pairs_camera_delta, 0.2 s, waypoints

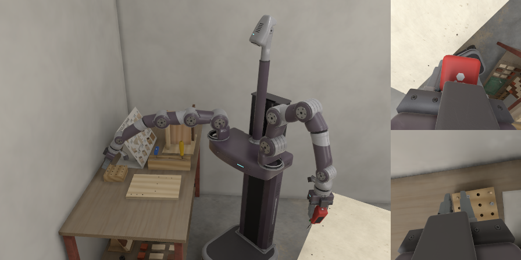R -547 216 1869, -50 76 41, 4 -45 89, 21. L 544 379 1382, 0 89 45, -100 1 -1, 46. Base. Camera 1908, 0 -89 -45

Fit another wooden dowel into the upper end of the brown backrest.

R: position x=-2 y=+15 z=+8 rotation rx=+0.2 ry=-0.2 rz=-0.4 | L: position x=+0 y=-1 z=+0 rotation rx=-0.1 ry=+0.0 rz=+0.0 grip=-10 | base forward=+0 left=+0 turn_left=+0.0
